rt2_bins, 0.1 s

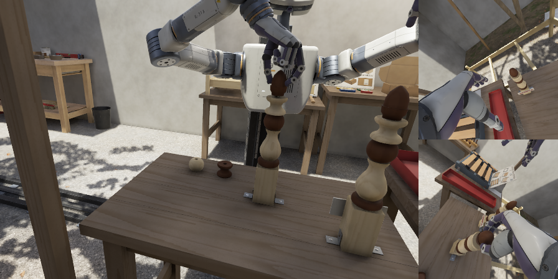R 544 -79 1058, -1 0 -100, 38 93 0, 28, tips 14 25 124, 24 68 125, 6 69 125, -9 40 61, -21 39 56. L 588 195 1196, 0 0 -100, -100 0 0, 96, tips 15 12 123, 21 -106 124, 4 -106 125, -13 -107 122, -28 -104 102. Base. Camera 1185 -204 1131, -93 -6 -35, -8 100 4

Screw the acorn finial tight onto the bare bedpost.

0 128 128 128 128 128 87 220 128 128 128 128 128 128 128 128 128 128 128 127 128 128 127 128 128 128 128 128 128 0 128 128 128 128 128 128 128 128 128 128 128 128 128 128 128 128 128 128
